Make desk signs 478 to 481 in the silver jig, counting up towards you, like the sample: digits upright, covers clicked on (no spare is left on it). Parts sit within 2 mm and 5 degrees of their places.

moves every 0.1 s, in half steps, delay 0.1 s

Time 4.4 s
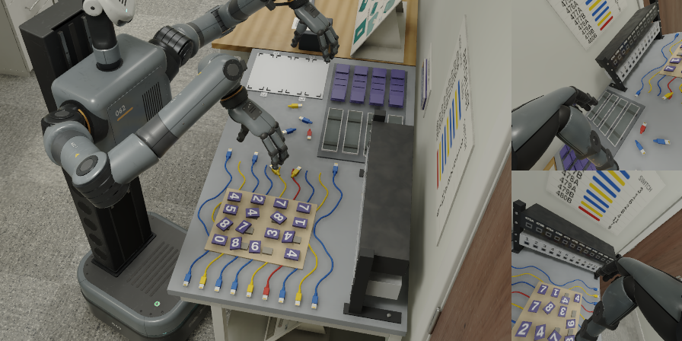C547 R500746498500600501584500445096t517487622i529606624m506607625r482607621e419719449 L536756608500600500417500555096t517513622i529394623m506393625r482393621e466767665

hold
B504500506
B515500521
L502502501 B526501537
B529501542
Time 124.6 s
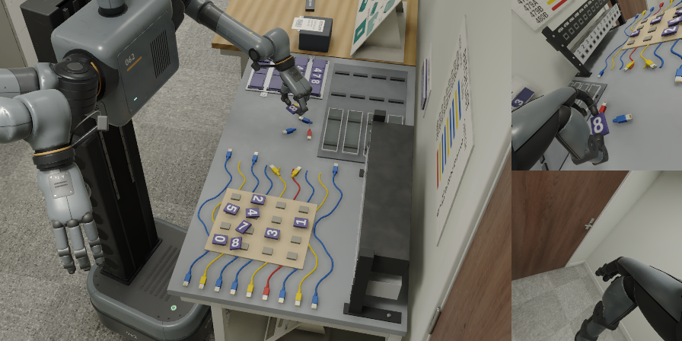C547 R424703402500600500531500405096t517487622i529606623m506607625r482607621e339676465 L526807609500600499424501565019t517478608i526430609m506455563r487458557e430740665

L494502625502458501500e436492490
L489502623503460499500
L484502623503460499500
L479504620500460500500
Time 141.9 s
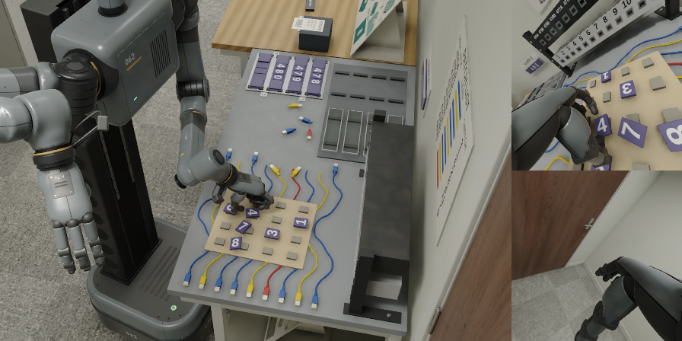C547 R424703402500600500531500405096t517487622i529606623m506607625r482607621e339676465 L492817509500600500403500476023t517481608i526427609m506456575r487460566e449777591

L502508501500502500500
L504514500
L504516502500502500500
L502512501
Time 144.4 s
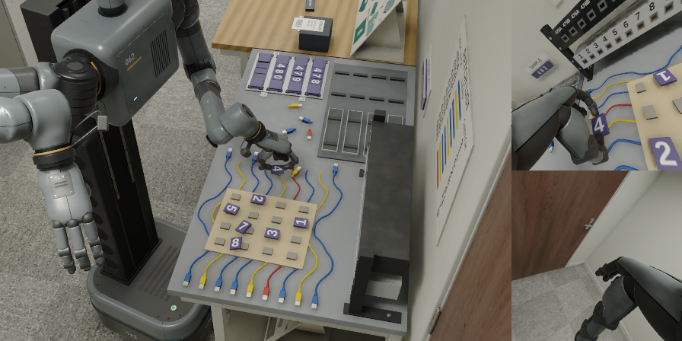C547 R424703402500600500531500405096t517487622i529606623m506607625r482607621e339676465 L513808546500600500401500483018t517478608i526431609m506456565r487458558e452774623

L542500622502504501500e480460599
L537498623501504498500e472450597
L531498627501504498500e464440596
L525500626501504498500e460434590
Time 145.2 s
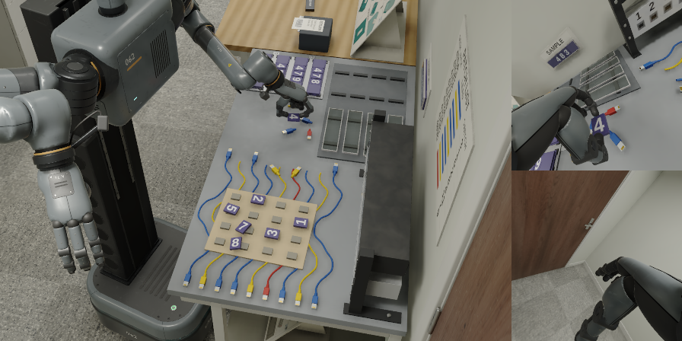C547 R424703402500600500531500405096t517487622i529606623m506607625r482607621e339676465 L525807602500600499400500490018t517478608i526430610m506456563r487458557e435746661

L490498630503506499500
L484498629501504498500e443414533
L475500628500504500500e447416524
L469500627500504500500e449420514
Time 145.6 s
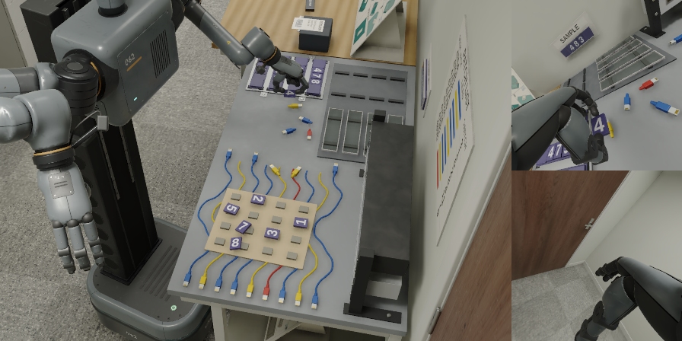C547 R424703402500600500531500405096t517487622i529606623m506607625r482607621e339676465 L521807630500600500400500495018t517478608i526430610m506456563r487458557e422727669

L466500625501504498500e443442500
L461502621500504500500e424498473
L455504620502504501500e416536454
L449508613502504501500e431536454
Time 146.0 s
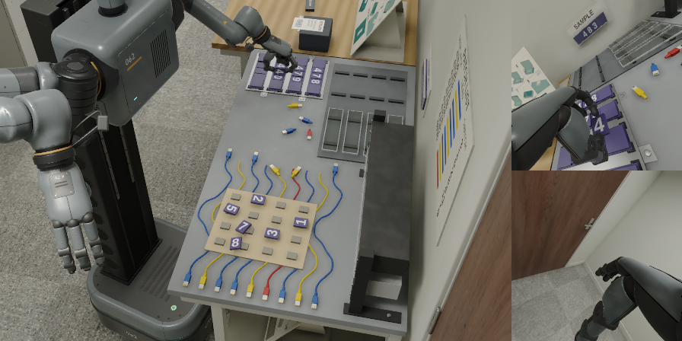C547 R424703402500600500531500405096t517487622i529606623m506607625r482607621e339676465 L514807654501600499400501498018t517478608i526430610m506456563r487458557e411721667

L449514600502504501500e456524466
L456522583500506500500e475520477
L467530566e489526481
L477536544e496536480
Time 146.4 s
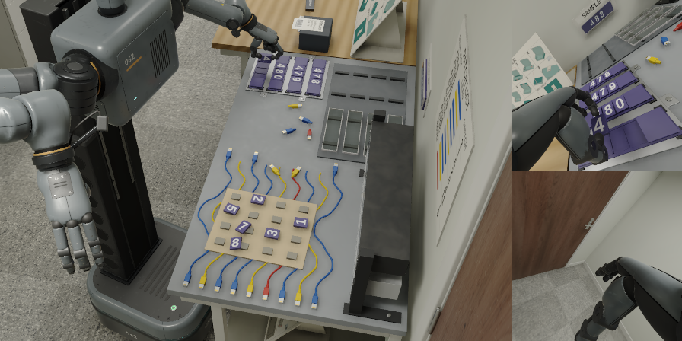C547 R424703402500600500531500405096t517487622i529606623m506607625r482607621e339676465 L504811676502600500400502501018t517478608i526430610m506456563r487458557e400726659

L484536524e499544478
L492530507e501542478
L497516501e502528486
Le503512495
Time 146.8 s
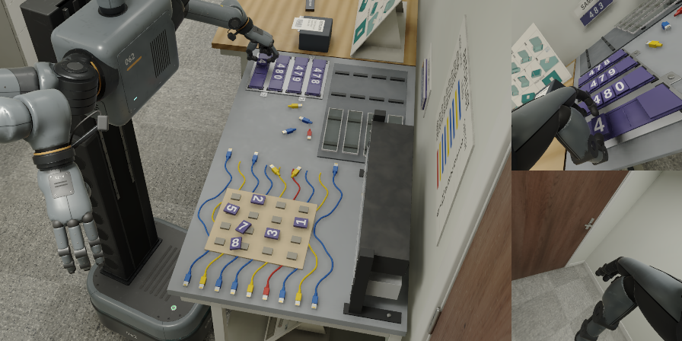C547 R424703402500600500531500405096t517487622i529606623m506607625r482607621e339676465 L501818680501600500400501502018t517478608i526430610m506456563r487458557e400735655

L500500500501500503500
hold
hold
hold
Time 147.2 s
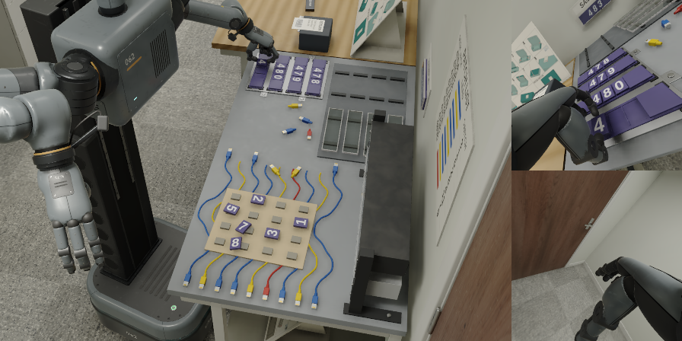C547 R424703402500600500531500405096t517487622i529606623m506607625r482607621e339676465 L501818680500600500400500502018t517478608i526430610m506456563r487458557e400736654

hold
L501500498
L503500499
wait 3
L499500502492502498500e504506500
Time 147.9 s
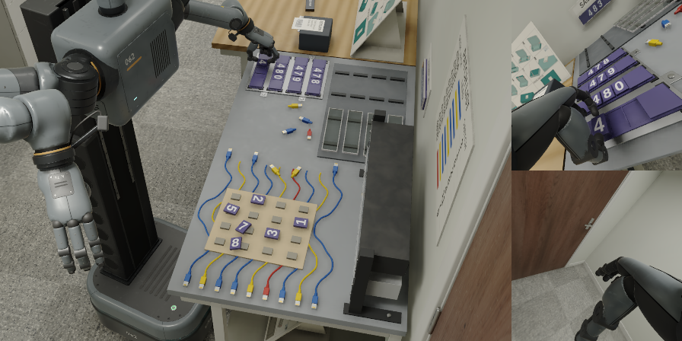C547 R424703402500600500531500405096t517487622i529606623m506607625r482607621e339676465 L502818680500600500400500502018t517478608i526430610m506456563r487458557e400736654

L501502503484504497500e508514497
L502506501e508520493
L500508500e503520488
L500506500e503518488
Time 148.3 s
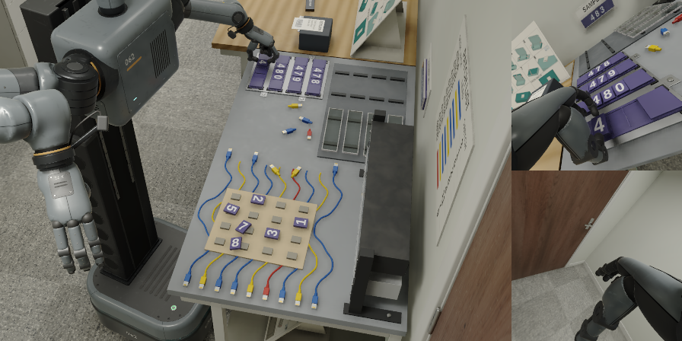C547 R424703402500600500531500405096t517487622i529606623m506607625r482607621e339676465 L502819680502600493400502503018t517478608i526430610m506456563r487458557e401740652

L499504502e503518488
L500504500e503518488
L500506500e502518490
Le503510495
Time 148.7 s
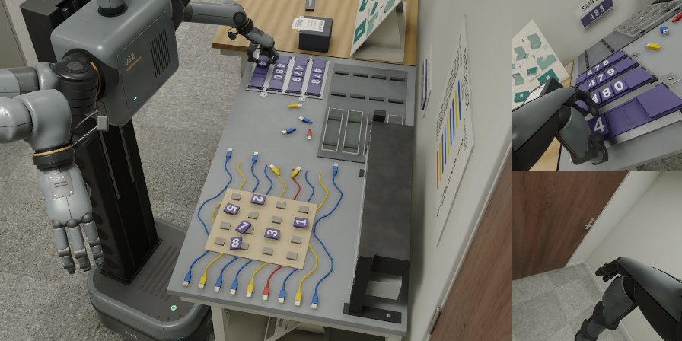C547 R424703402500600500531500405096t517487622i529606623m506607625r482607621e339676465 L502820680502600493400502503018t517478608i526430610m506456563r487458557e402743650

hold
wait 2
Lt501495499i500506498
L500500500t500498500i500502499
L500498500t500501500i500499500
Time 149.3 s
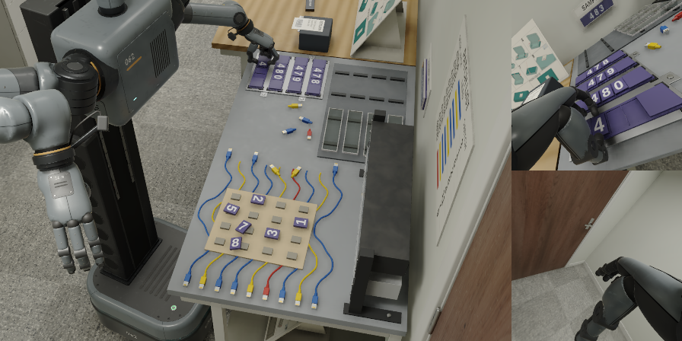C547 R424703402500600500531500405096t517487622i529606623m506607625r482607621e339676465 L502820680502600493400502503018t517478608i526430610m506456563r487458557e402744650

L501496498t500502500i500498500
L504484495498502499500t500503500i500497500e498510490
L507472490500504500500i500497500m500501504r500501504e499516484
L522464468502506501500m500500506r500502506e500510491
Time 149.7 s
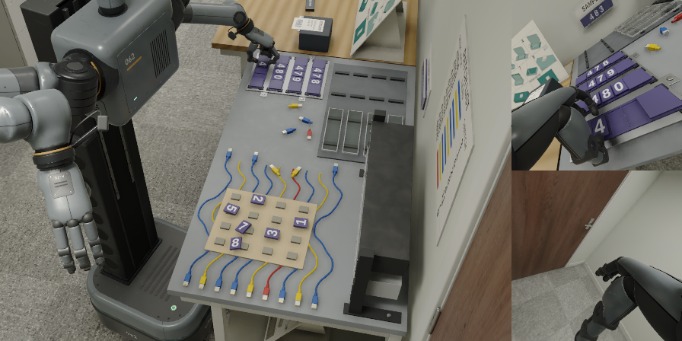C547 R424703402500600500531500405096t517487622i529606623m506607625r482607621e339676465 L503818680502600493400502504022t517480608i526428610m506456564r487458557e401746648

L540462444503512499500m500500506r500502506e506506501
L555468420503518499500m500500506r500501505
L563478404505520498500m500500505r500500504
L565488394505522498500m500500504
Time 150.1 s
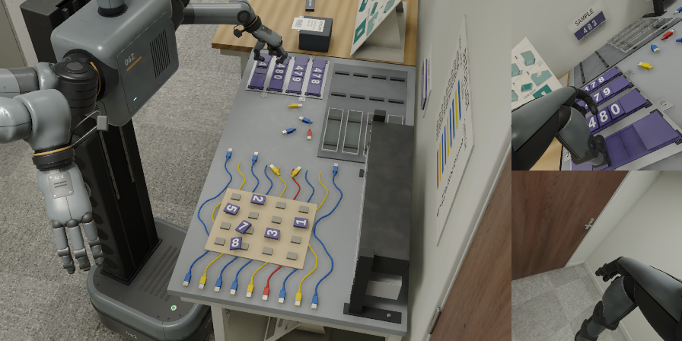C547 R424703402500600500531500405096t517487622i529606623m506607625r482607621e339676465 L510811668502600495401502513023t517481608i526427610m506456571r487460564e403747648

L561496389504524497500
L558498386504524497500
L555498382504524495500
L547500381504524495500
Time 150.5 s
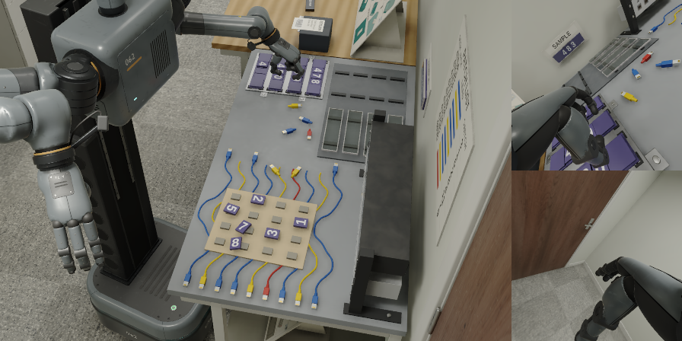C547 R424703402500600500531500405096t517487622i529606623m506607625r482607621e339676465 L524809644503600498405503530023t517481608i526427610m506456575r487460566e412753648

L541500380504524495500e551526495
L536500380504524495500
L531502378504524497500
L523500376504522497500
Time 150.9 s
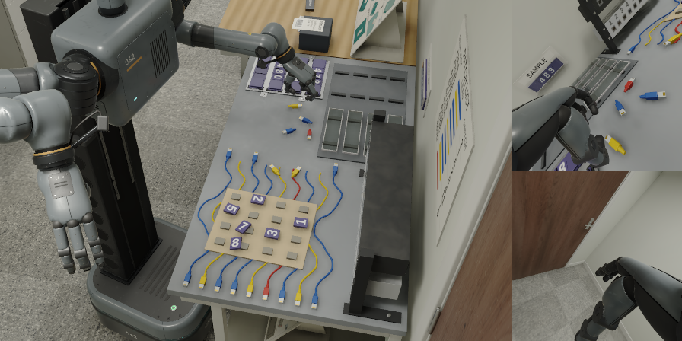C547 R424703402500600500531500405096t517487622i529606623m506607625r482607621e339676465 L534809614506600502413505549023t517481608i526427610m506456575r487460567e426761645

L517500375503522495500
L507500373503524495500
L500500374503524495500
L492500375503524495500
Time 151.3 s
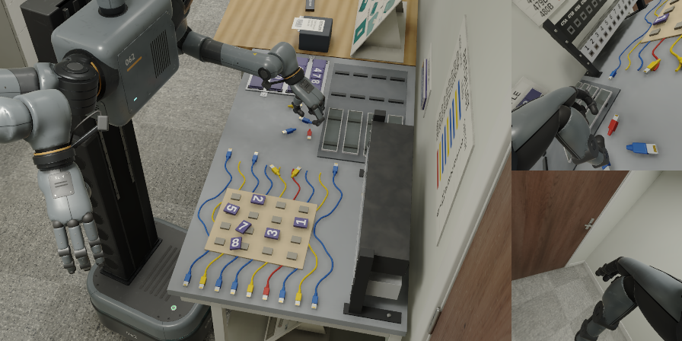C547 R424703402500600500531500405096t517487622i529606623m506607625r482607621e339676465 L537809586510599503423506564023t517481608i526427610m506456575r487460567e436768639

L484500373503524495500
L476500376503524495500e526524450
L467500376502524496500
L461500380500524496500
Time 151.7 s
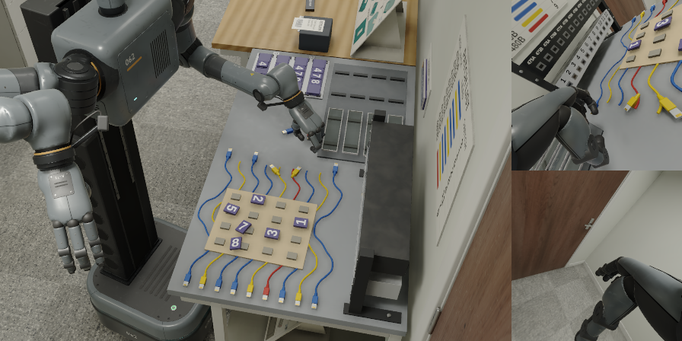C547 R424703402500600500531500405096t517487622i529606623m506607625r482607621e339676465 L533810558514599504437506577023t517481608i526427610m506456575r487460567e443773628

L455500384501524494500
L446500384501524494500
L441500386500524496500
L436500391500524496500
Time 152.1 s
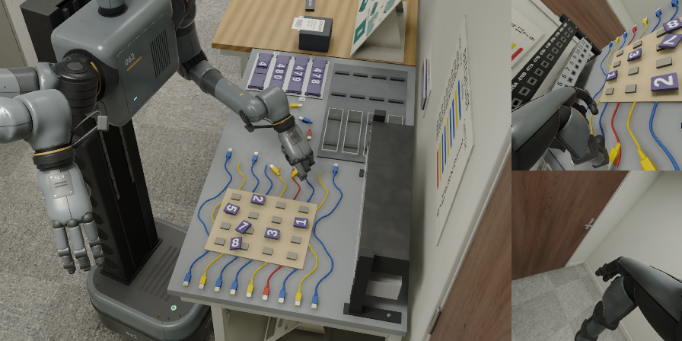C547 R424703402500600500531500405096t517487622i529606623m506607625r482607621e339676465 L524810536518598502450508586023t517481608i526427610m506456575r487460567e445775621

L430500394501524494500
L426500399501522494500e509506458
L424500403500522496500e526502468
L421500405498524495500e536500470
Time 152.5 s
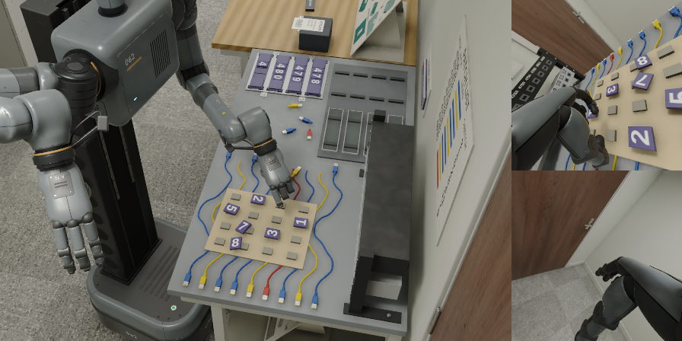C547 R424703402500600500531500405096t517487622i529606623m506607625r482607621e339676465 L507810509523597499468508595023t517481608i526427610m506456575r487460567e449777609

L422502412498524495500e544498472
L425504420498520495500e550494473
L434510434499518497500e544492472
L445518448498514499500e541492475
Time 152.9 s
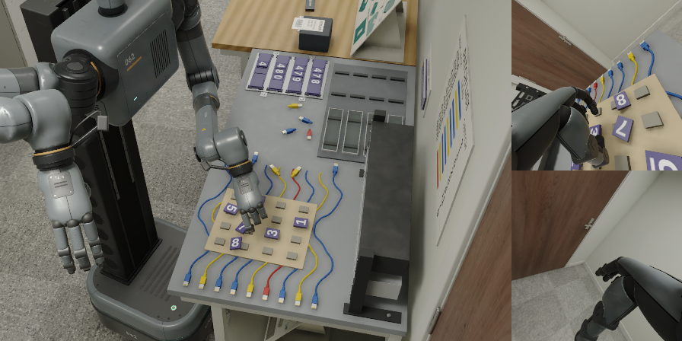C547 R424703402500600500531500405096t517487622i529606623m506607625r482607621e339676465 L490810490527596495485510598023t517481608i526427610m506456575r487460567e459776602

L458522463498508499500e529494480
L476526480498504499500e523494489
L489524490e524492496
L497514496500502500500e518494500
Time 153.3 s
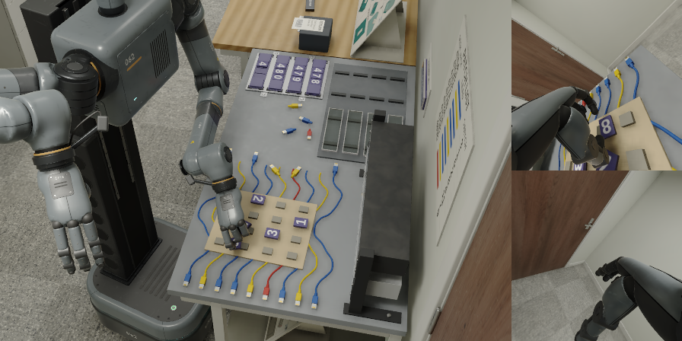C547 R424703402500600500531500405096t517487622i529606623m506607625r482607621e339676465 L482816483528596493491510599023t517481608i526427610m506456575r487460567e465775599

L500504500
hold
hold
hold
hold
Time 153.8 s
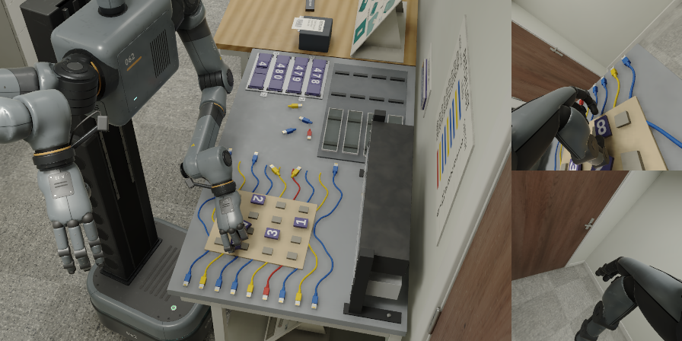C547 R424703402500600500531500405096t517487622i529606623m506607625r482607621e339676465 L481817482528596493491510599023t517481608i526427610m506456575r487460567e466775599

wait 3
L500502500499500502500
L502506501
L504510500
L505512498
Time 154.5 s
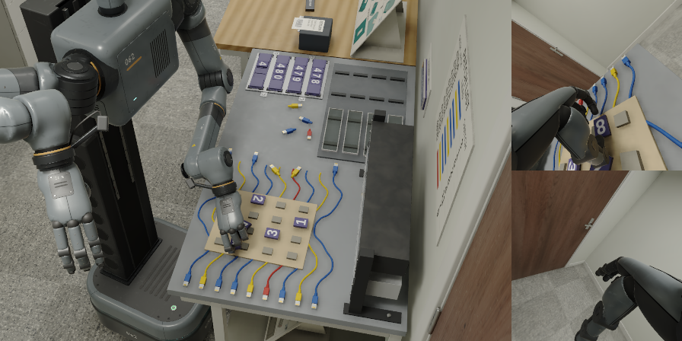C547 R424703402500600500531500405096t517487622i529606623m506607625r482607621e339676465 L482818482527596492491510599023t517481608i526427610m506456575r487460567e466775599

L504510497499502502500
L503510499
hold
hold
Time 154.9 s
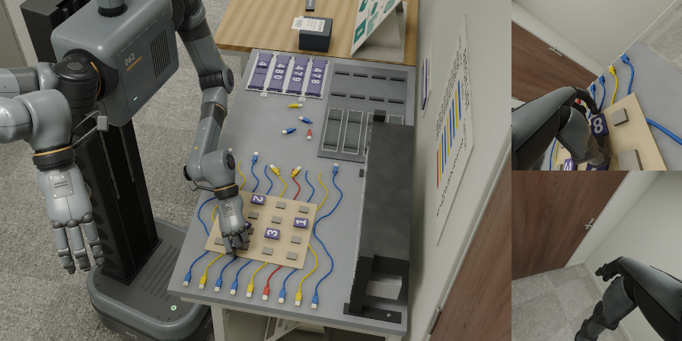C547 R424703402500600500531500405096t517487622i529606623m506607625r482607621e339676465 L482820482526596492492511599023t517481608i526427610m506456575r487460567e466775599

hold
L502502501499498497500t501495499i500505499
Li499506499
hold
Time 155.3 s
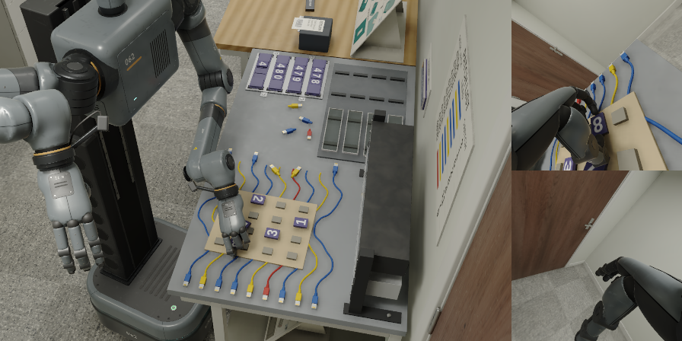C547 R424703402500600500531500405096t517487622i529606623m506607625r482607621e339676465 L483820482527596492491511599019t517479608i526430609m506456575r487460567e465775599

Lt500499500i500501500
Lt500497499i500503498m500500498r500500498
L502496501m500500497r500500497
L501482503500502500500t501496499i500504499m500500497r500500497
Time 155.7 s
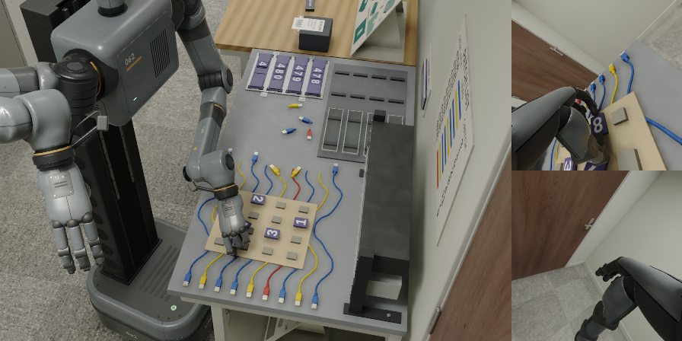C547 R424703402500600500531500405096t517487622i529606623m506607625r482607621e339676465 L483820482527596492491511599019t517478607i526430608m506456573r487460565e466775599

L503468508500504500500m500500497r500500497
L512458530501514503500t501495499i500505499m500500497r500500497
L523456559502524505500t500494499i499506498m500500497r500500497
L534464589504536506500
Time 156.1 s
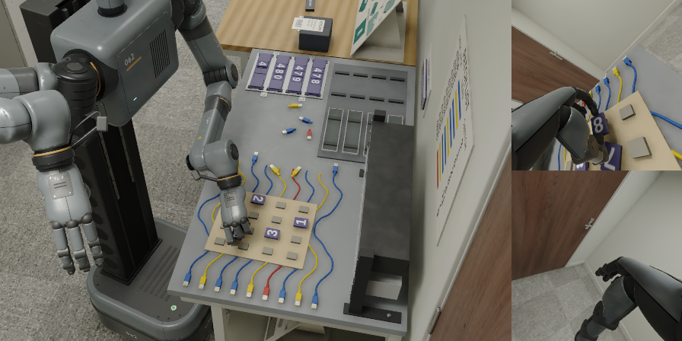C547 R424703402500600500531500405096t517487622i529606623m506607625r482607621e339676465 L485812489525596490502510599018t517478608i526430609m506456569r487460561e473772607

L538474608504546506500t501493498i500507498m500500497r500499497
L539482620505550509500
L538490622507552510500m500500497r500499498
L534496620507550508500
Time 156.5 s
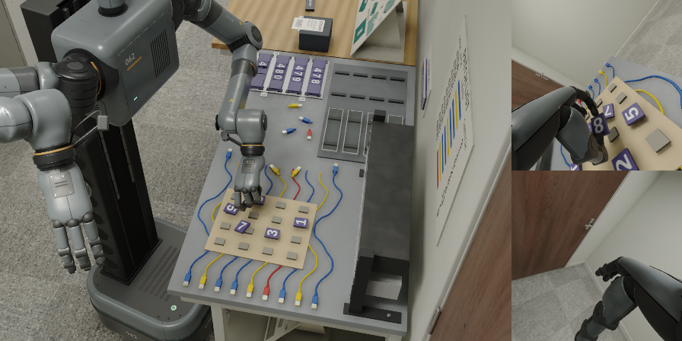C547 R424703402500600500531500405096t517487622i529606623m506607625r482607621e339676465 L492808514516598485537508592018t517478608i526431609m506456566r487459558e491751631

L533498624508548506500m500499498r500499499
L532498625508546506500
L529498626508544506500
L525498625508542506500
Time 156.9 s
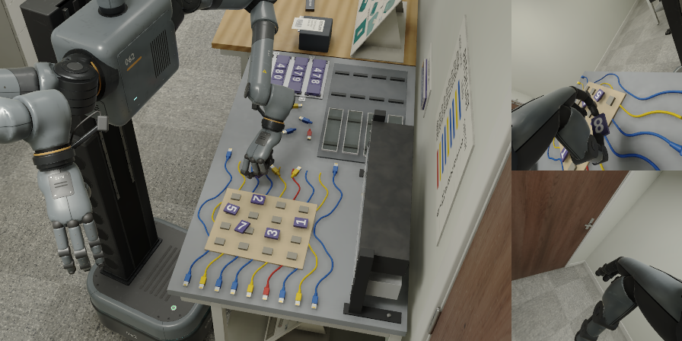C547 R424703402500600500531500405096t517487622i529606623m506607625r482607621e339676465 L498808538509599486564505577018t517478608i526431609m506455564r487458557e498730641

L521498625508540506500
L519498624509538504500
L516500627507538503500
L513500628507534503500
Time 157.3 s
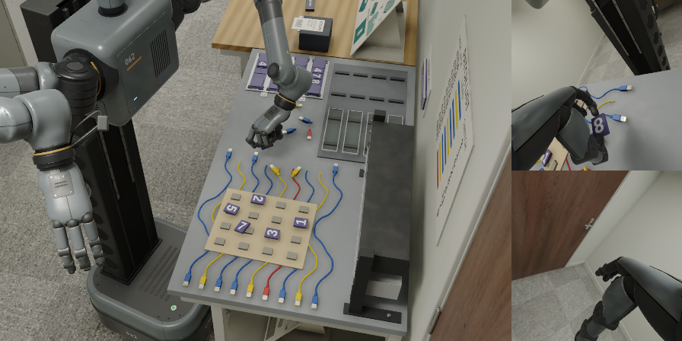C547 R424703402500600500531500405096t517487622i529606623m506607625r482607621e339676465 L502807569502599489585504552018t517478608i526431609m506455564r487458557e494713652

L512500629508532502500
L509500626508530502500
L507500627506528501500
L502500627506524501500
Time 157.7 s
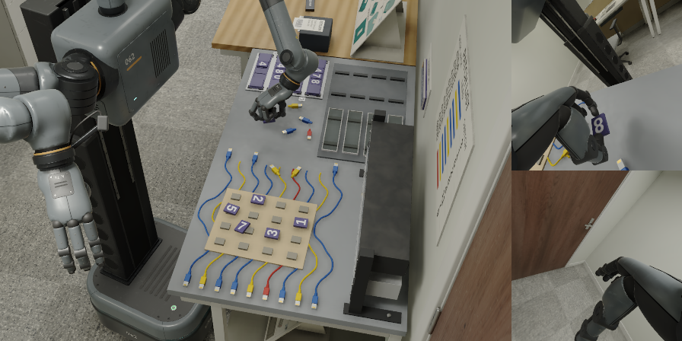C547 R424703402500600500531500405096t517487622i529606623m506607625r482607621e339676465 L504807597500600493595502531018t517478608i526430609m506455564r487458557e488703658

L500500628506522501500
L497500629506522501500
L494500630504520500500
L493500627504518500500
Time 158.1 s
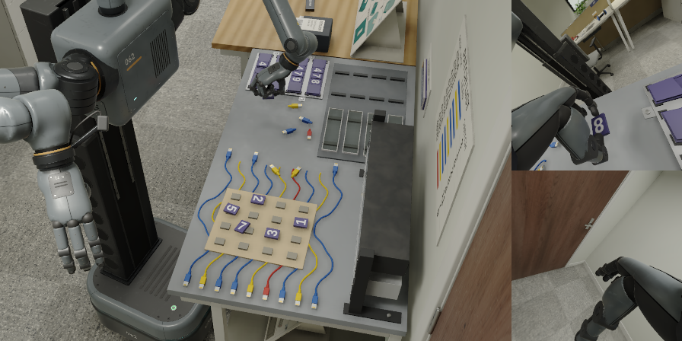C547 R424703402500600500531500405096t517487622i529606623m506607625r482607621e339676465 L504807625499600495599501516018t517478608i526431609m506455564r487458557e482693660

L491500626504516500500
L487504622504516500500
L486508619504514500500
L486514606503512499500
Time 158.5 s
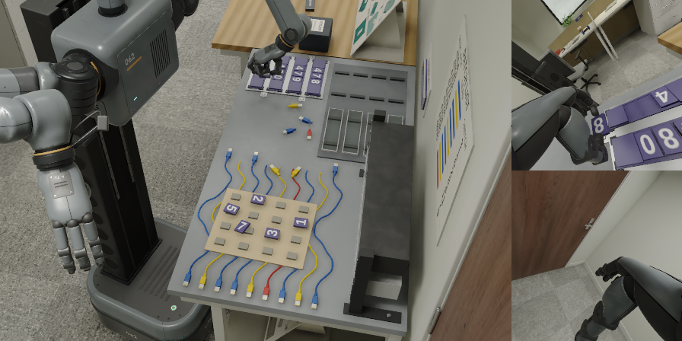C547 R424703402500600500531500405096t517487622i529606623m506607625r482607621e339676465 L501808652499600498600501504018t517478608i526431609m506455564r487458557e479688661

L487520593503510499500
L489530570503506499500
L490536549503504499500
L495534524
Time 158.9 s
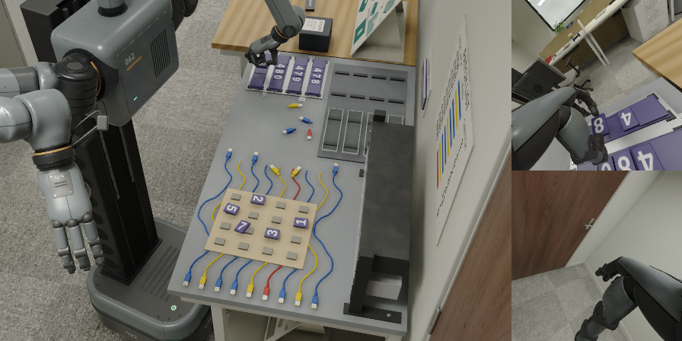C547 R424703402500600500531500405096t517487622i529606623m506607625r482607621e339676465 L499815669500600499600500499018t517478608i526431609m506455564r487458557e479691662

L498528508
L499516502
hold
hold
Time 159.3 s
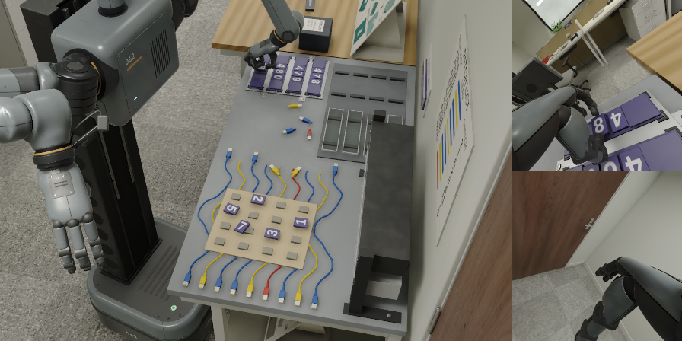C547 R424703402500600500531500405096t517487622i529606623m506607625r482607621e339676465 L498818670500600499600500499018t517478608i526430609m506455564r487458557e479695662

hold
L498502499504502500500
L498504499506504501500
L498508499
L500510500
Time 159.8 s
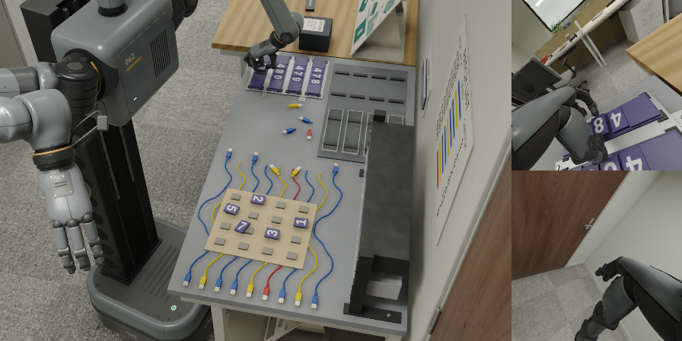C547 R424703402500600500531500405096t517487622i529606623m506607625r482607621e339676465 L498819670500600502600500497018t517478608i526430609m506455564r487458557e479696662

L500510500
L500508500
hold
hold
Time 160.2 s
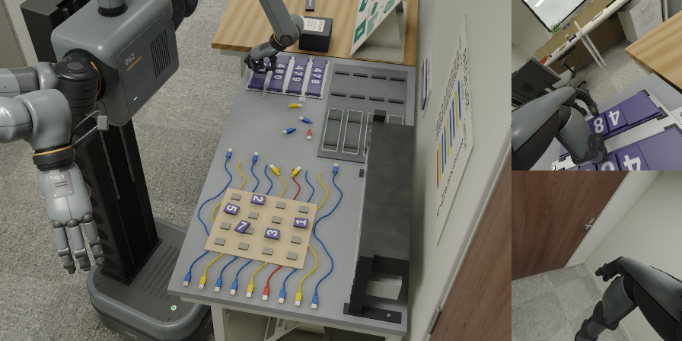C547 R424703402500600500531500405096t517487622i529606623m506607625r482607621e339676465 L498821670499600502600501497019t517478608i526430609m506455564r487458557e480697662

Lt501495498i500505498
L500498500t500498499i500502499
Lt500501500i500499500
L500494500t500502500i500499500
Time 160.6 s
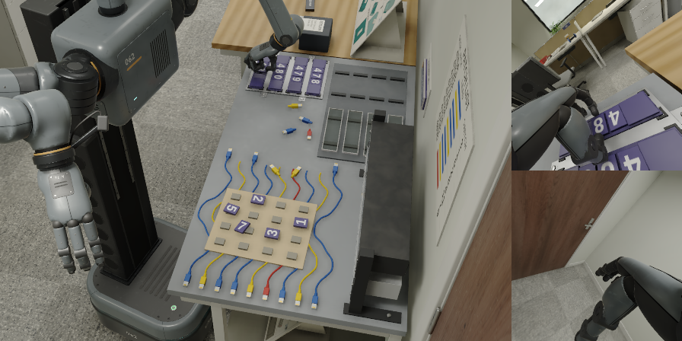C547 R424703402500600500531500405096t517487622i529606623m506607625r482607621e339676465 L498821670499600502600501497019t517478608i526430609m506455564r487458557e479697662

L500482496500498500500t500503500i500498500
L502470486500492500500i500497500m500501504r500501503
L506464459500478500500m500501507r500502506
L511462430500462500500m500501507r500502506
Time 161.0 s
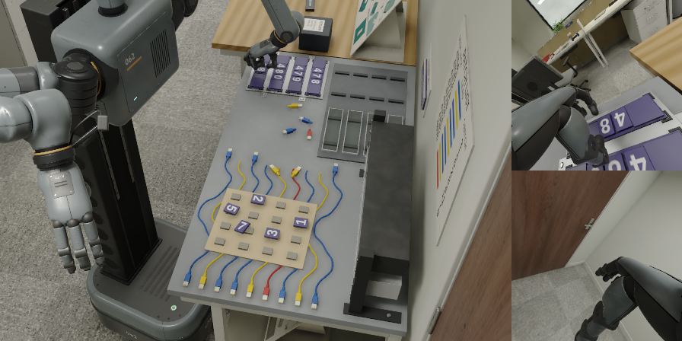C547 R424703402500600500531500405096t517487622i529606623m506607625r482607621e339676465 L499815665500600502600500505022t517481608i526427609m506456568r487459560e479692662

L517470402500448500500m500500506r500501505
L519482383498438499500m500500504r500500504
L521490375498432499500
L522496373498432499500
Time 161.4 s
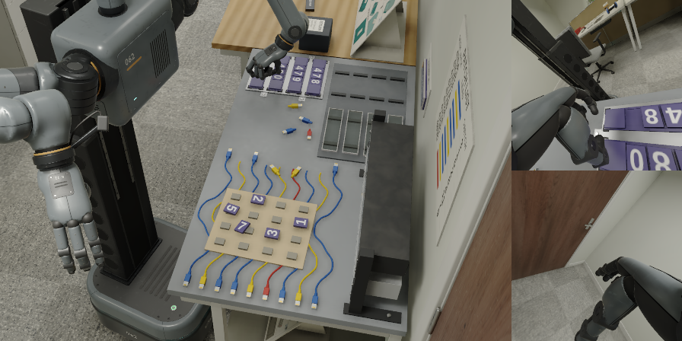C547 R424703402500600500531500405096t517487622i529606623m506607625r482607621e339676465 L503810641499600503588500548023t517481608i526427609m506457574r487460566e479690661

L521498371496432498500m500500501
L519500370496432498500t501500500
L519502370498432499500
L521500371496432498500
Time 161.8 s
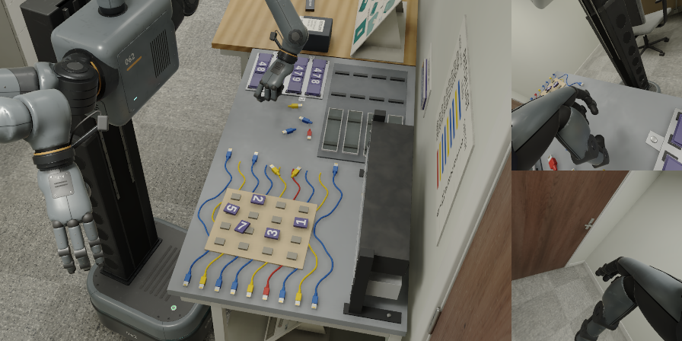C547 R424703402500600500531500405096t517487622i529606623m506607625r482607621e339676465 L506810617498600502558499582023t517481608i526427609m506457575r487460566e480691661

L520500381496438498500
L518502391498442499500e517516492
L515500407499452497500e514518493
L511498430497464496500e508516497
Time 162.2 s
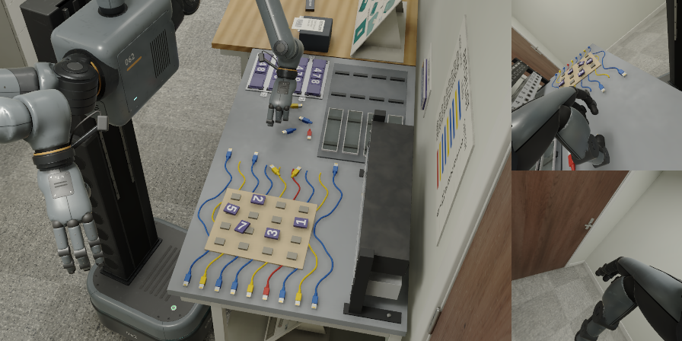C547 R424703402500600500531500405096t517487622i529606623m506607625r482607621e339676465 L511810592498600501516499599023t518481608i526427609m506457575r487460566e483694660

L507500448497472496500
L510500451499476497500
L507502452498478499500
L507500452496476498500
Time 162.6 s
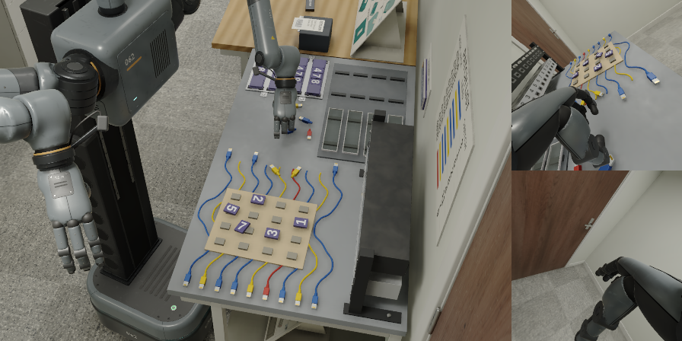C547 R424703402500600500531500405096t517487622i529606623m506607625r482607621e339676465 L513810579498600501493499600023t518481608i526427609m506457575r487460566e485700659

L504500444499472497500
L507502433499466497500
L511502430499462497500
L514500423499458497500
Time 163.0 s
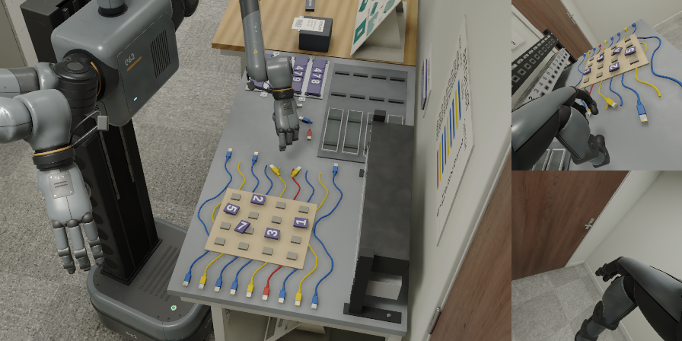C547 R424703402500600500531500405096t517487622i529606623m506607625r482607621e339676465 L514810565498600500469499595023t518481608i526427609m506457575r487460566e483716660

L519500398499446497500
L523502380499436497500
L523500371499430497500
L520500368499430497500
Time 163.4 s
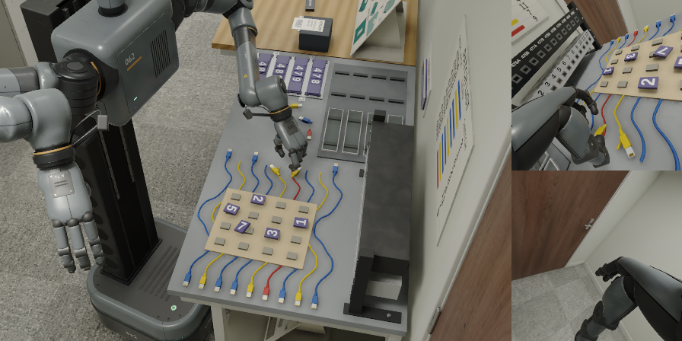C547 R424703402500600500531500405096t517487622i529606623m506607625r482607621e339676465 L519810540498600499430499571023t518481608i526427609m506457575r487460566e479750645

L516500371501432498500e501606342
L516500373501436498500e506574333
L514504385502442496500e501546342
L511510401502450496500
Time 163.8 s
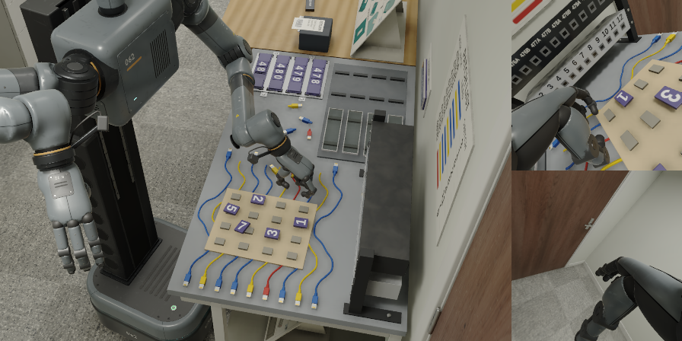C547 R424703402500600500531500405096t517487622i529606623m506607625r482607621e339676465 L523810517498600499406499535023t518481608i526427609m506457575r487460566e480766619

L508516422501462498500
L506522441501472498500
L505526467501484498500
L502524486498494499500
